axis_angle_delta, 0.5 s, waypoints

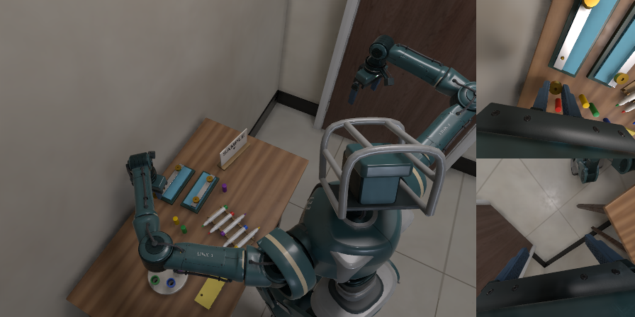R 367 -445 244, 0 0 -100, 0 100 0, 110. L 546 370 81, 1 0 -100, -79 -61 -1, 24. Base. Camera -98 441 1158, 46 -31 -83, -58 -81 -2

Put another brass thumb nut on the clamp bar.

right position: 0.0 0.0 0.0
left position: 0.8 -1.6 -1.4; rotation: -0.15 -0.15 0.98 1.7; gripper: 1.3
base: 0.0 0.0 0.0
